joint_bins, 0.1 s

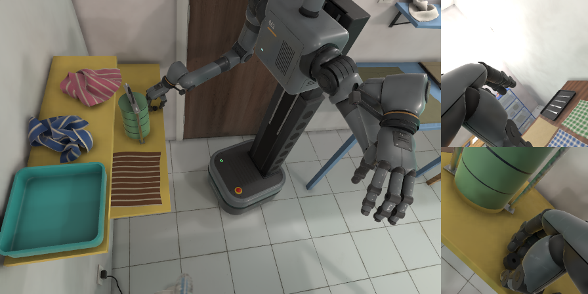R joints -7 15 -16 101 -6 -53 29, 520 -257 18, 5 0 -100, 99 -12 5, 29, tips 17 26 123, 26 71 124, 6 71 124, -13 40 66. L joints -14 63 61 135 40 -97 39, 357 579 579, 36 35 -86, -61 -61 -50, 96, tips 17 13 122, 29 -106 123, 6 -107 125, -18 -107 121. Torso joints 716. Base. Camera 768 619 1026, -36 -45 -82, -88 45 14

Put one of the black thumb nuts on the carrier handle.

128 128 128 127 128 129 128 92 128 128 128 128 128 128 128 128 128 128 128 128 128 128 128 128 128 128 128 255 128 128 128 128 128 128 128 128 128 128 128 128 128 128 128 128
